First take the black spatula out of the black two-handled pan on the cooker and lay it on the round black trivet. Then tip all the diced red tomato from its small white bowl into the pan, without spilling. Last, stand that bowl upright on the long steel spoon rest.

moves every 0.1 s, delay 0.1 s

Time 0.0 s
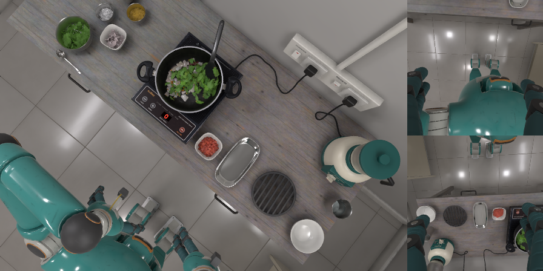C586 R500677191500600500422500563126t500425646i512574647m488574647e527656132 L445696215500600499578499437126t500575645i512426647m488426647e385664251

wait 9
L501500502t500499500i500501500m500501500
L506502514503500498500t500491500i500509500m500509500
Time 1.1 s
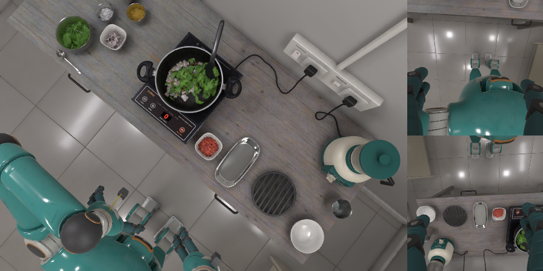C586 R500677191500600500422500563126t500425646i512574647m488574647e527656132 L445696215500600499578499437126t500575645i512426647m488426647e385664251

L513505528506500495500t500488500i500512500m500512500
L520508542508501493500t500489500i500511500m500511500
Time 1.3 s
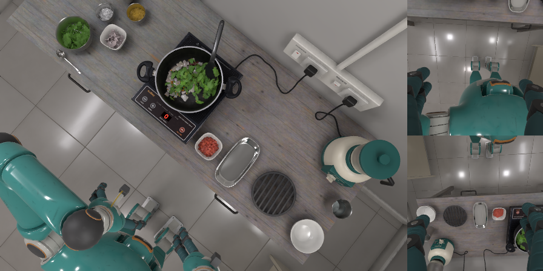C586 R500677191500600500422500563126t500425646i512574647m488574647e527656132 L448697221504600504578499437117t500568646i512434647m488434647e385665253

L524510552509501491500t500491500i500511500m500511500e496512510
L525511556510501491500t500493500i500511500m500511500e494513510
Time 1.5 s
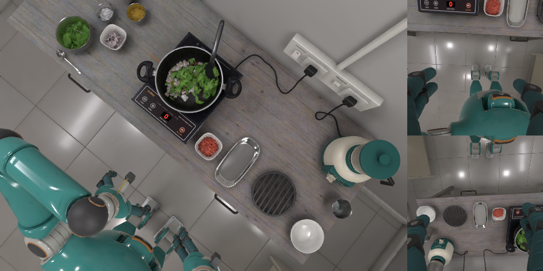C586 R500677191500600500422500563126t500425646i512574647m488574647e527655132 L453699232510599510577499437105t500562646i512440647m488440647e384668255

L525512556511501490500t500494500i500511500m500511500e495514510
L525515555512501490500t500494500i500511500m500511500e496516511
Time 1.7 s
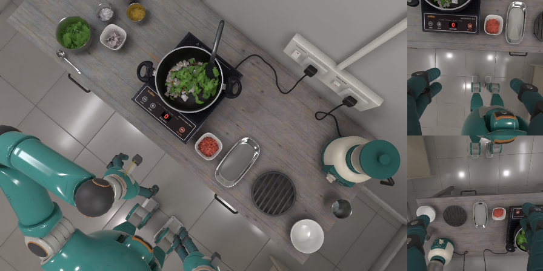C586 R500677191500600500422500563126t500425646i512574647m488574647e527656132 L459702244517597517577498436094t500558646i512447647m488447647e383671257

L525515555512501490500t500494499i500511497m500511497e496515510
L526517555511501491500t500493499i500511493m500511493e497515510
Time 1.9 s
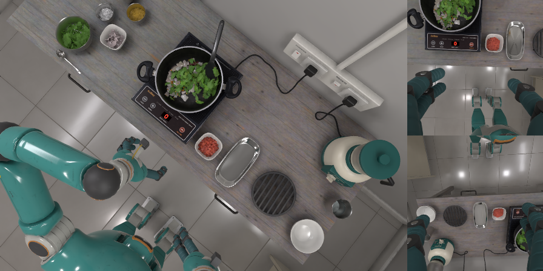C586 R500677191500600500422500563126t500425646i512574647m488574647e527656132 L465705256523594525576499435084t500554646i512453646m488453646e382675260

L526518555511501491500t500492500i500512488m500512488e498516510
L525520555511501490500t500491497i500512486m500512486e498517510
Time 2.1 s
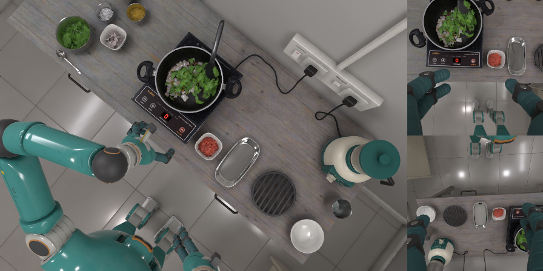C586 R500677191500600500422500563126t500425646i512574647m488574647e527656132 L470709268529590532575499434071t500550645i512461641m488461641e382678262

L525521555511501490500t500491494i500510490m500510490e499518510
L525521554511501490500t500491491i500504495m500504495e501518510
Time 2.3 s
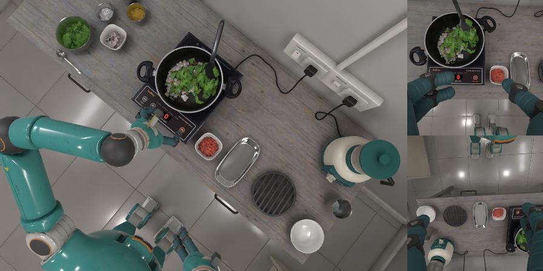C586 R500677191500600500422500563126t500425646i512574647m488574647e527656132 L476714280536585539575499434058t500544643i512469632m488469632e382682264

L525523553511501490500t500489488i500503498m500503498e503519510
L525524553511501491500t500489489e505518509
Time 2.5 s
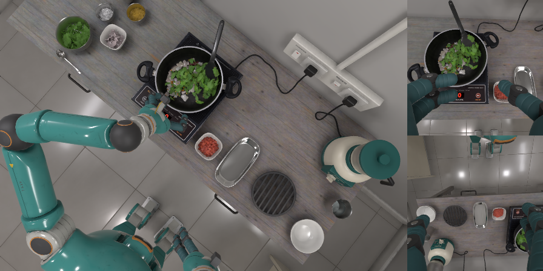C586 R500677191500600500422500563126t500425646i512574647m488574647e527655132 L481718292542579545574499433050t500537637i512470631m488470631e383686266

L525526553511501491500t500490497i500505498m500505498
L525526553511501490500t500504504i500501500m500501500
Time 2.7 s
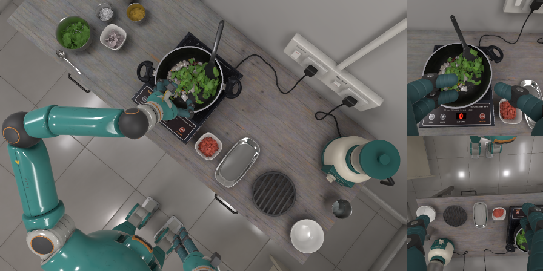C586 R500677191500600500422500563126t500425646i512574647m488574647e527655132 L487724303547573550574499432042t500531631i512472630m488472630e385690268

L525528553510501490500t500502500
L525529552510501491500t500500496
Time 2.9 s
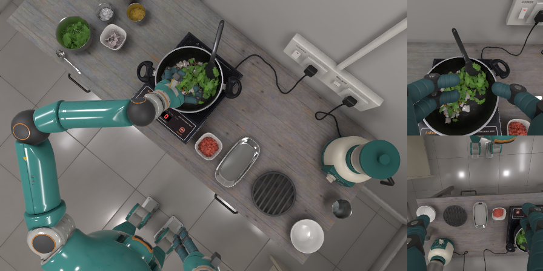C586 R500677191500600500422500563126t500425646i512574647m488574647e527655132 L492729315552566555573499432044t500534634i512473630m488473630e388695270

L524530551511501491500
L524531551511501490500t500498499i500502500m500502500e522527506
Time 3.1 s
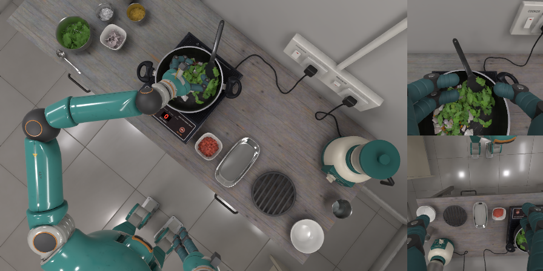C586 R500677191500600500422500563126t500425646i512574647m488574647e527655132 L497736326556558559572500431042t500531630i512472630m488472630e392701272

L524531551510501490500t500491497i500507498m500507498
L524531549510501491500t500499500i500499500m500499500
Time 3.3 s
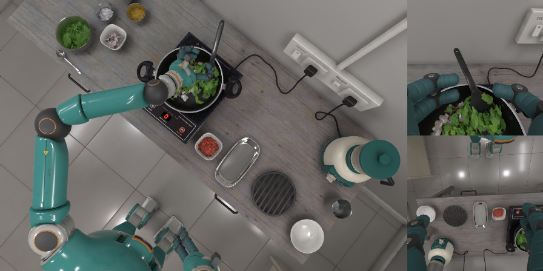C586 R500677191500600500422500563126t500425646i512574647m488574647e527655132 L503742337560550562572500430038t500529630i512474630m488474630e398707273

L522532546509501492500
L518526538507501493500
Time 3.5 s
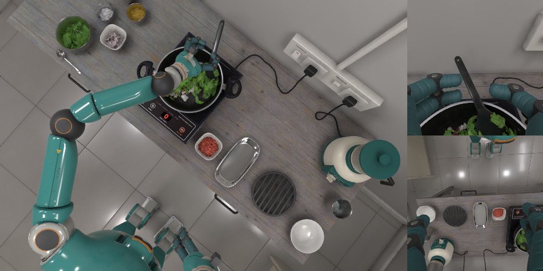C586 R500677191500600500422500563126t500425646i512574647m488574647e527655132 L507749347563542565571501430037t500528629i512474630m488474630e406715272

L513518527506500495500
L507509513
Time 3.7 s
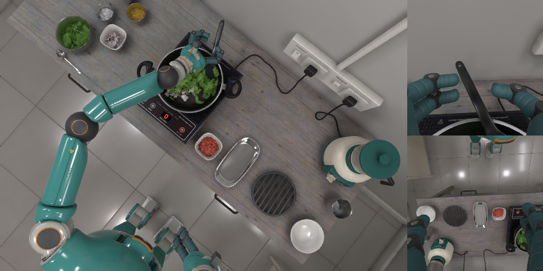C586 R500677192500600500422500563126t500425646i512574647m488574647e527655132 L510753353565537566571502430040t500529630i512472630m488472630e412720271

L503502504501500498500
hold
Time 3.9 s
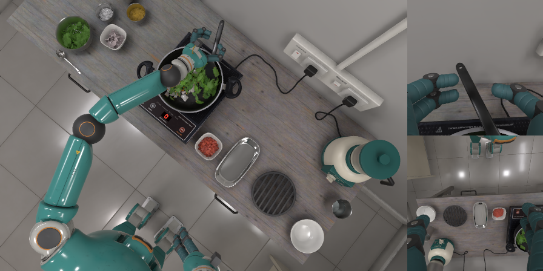C586 R500677191500600500422500563126t500425646i512574647m488574647e527655132 L511753354565536567571501430041t500529630i512472630m488472630e413721271

hold
hold
hold
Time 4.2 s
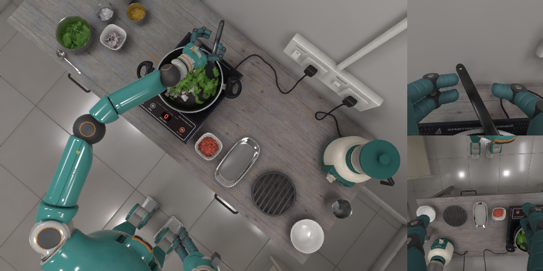C586 R500677191500600500422500563126t500425646i512574647m488574647e527655132 L511753354566535567571501430041t500529630i512472630m488472630e413721271

L502510502499500500500
L504518504498500501500
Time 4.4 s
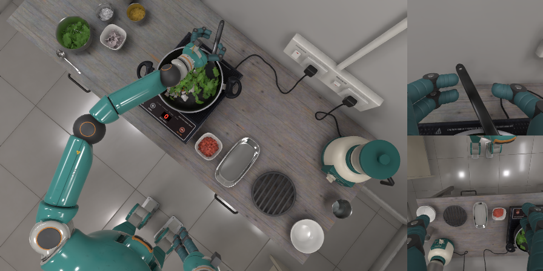C586 R500677191500600500422500563126t500425646i512574647m488574647e527655132 L511755354566536567571501430041t500529630i512472630m488472630e414722270

L506522504498500501500
L506519504
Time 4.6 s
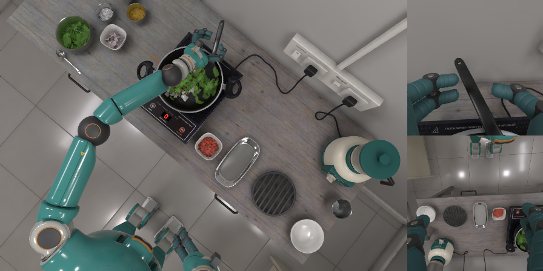C586 R500677191500600500422500563126t500425646i512574647m488574647e527655132 L513759355565537566571500430041t500529630i512472630m488472630e418724269

L504517503499500500500
L503513502
